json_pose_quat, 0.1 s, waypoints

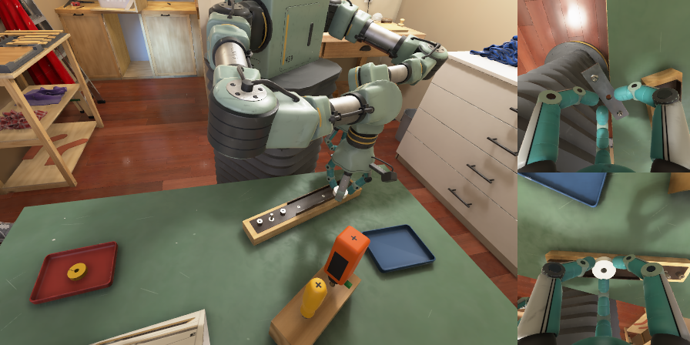R 419 -191 114, 0 0 -100, -69 -72 0, 30, tips 0 -23 146, 20 12 146, -20 12 146. L 314 21 72, 0 -1 -100, 99 -17 0, 22, tips 0 25 134, 12 -10 132, -13 -10 131. Base. Camera 551 -675 558, -49 57 -66, 74 67 4
{"right": {"position": [0.419, -0.191, 0.114], "rotation": [0.000, 0.928, -0.373, -0.002], "gripper": 0.030, "thumb": [0.000, -0.023, 0.146], "index": [0.020, 0.012, 0.146], "middle": [-0.020, 0.012, 0.146]}, "left": {"position": [0.314, 0.021, 0.072], "rotation": [0.002, 0.765, 0.644, -0.002], "gripper": 0.022, "thumb": [0.000, 0.025, 0.134], "index": [0.012, -0.010, 0.132], "middle": [-0.013, -0.010, 0.131]}, "base": [0.000, 0.000, 0.000]}

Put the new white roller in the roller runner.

{"right": {"position": [0.419, -0.192, 0.113], "gripper": 0.017, "thumb": [0.000, -0.012, 0.142], "index": [0.008, 0.004, 0.140], "middle": [-0.008, 0.004, 0.141]}, "left": {"position": [0.315, 0.020, 0.072], "rotation": [0.000, 0.767, 0.642, -0.001], "gripper": 0.008, "thumb": [0.000, 0.020, 0.131], "index": [0.011, -0.007, 0.130], "middle": [-0.013, -0.007, 0.130]}, "base": [-0.002, -0.005, -0.008]}
